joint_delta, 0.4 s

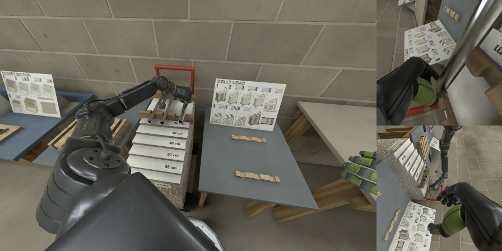R joints 95 82 -78 127 139 -46 -97, 384 -163 385, 64 45 -63, -44 88 17, 57, tips 15 11 124, 21 83 125, 3 82 126, -12 82 122, -28 84 110. L joints 41 69 -36 83 90 -46 -73, 572 462 186, 52 29 -80, -51 86 -1, 9, tips 16 -30 124, 16 -63 125, 7 -45 63, -10 -42 56, -22 -41 51. Torso joints 364. Base. Head 39 46. Camera 84 52 635, 54 44 -72, 63 -78 0

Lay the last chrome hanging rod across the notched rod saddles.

R500501500500501500500501t500500500m500500500r500500500l500499500 L497483521403552482391491t501484495i503518493m500500500r500500500l501501500 B500500500
